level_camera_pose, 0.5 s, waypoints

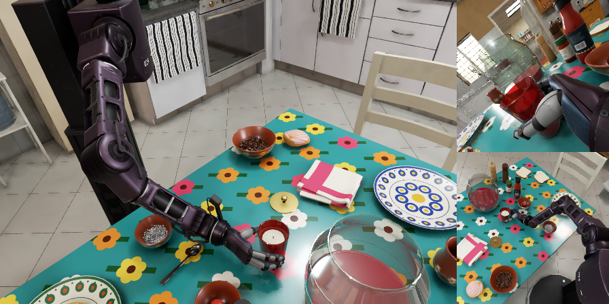R 59 634 438, 96 19 20, 20 0 -98, 79, tips 12 -7 103, 18 85 105, 3 85 105, -11 84 103, -23 80 90. Camera 693, -5 62 78, 100 8 0
R515659359596519520520500402079t500500500i500500500m500500500r500500500l500500500

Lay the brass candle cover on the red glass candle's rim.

R502643359588539525530495405081t500495499i500504499m500506500r500506499l500507496
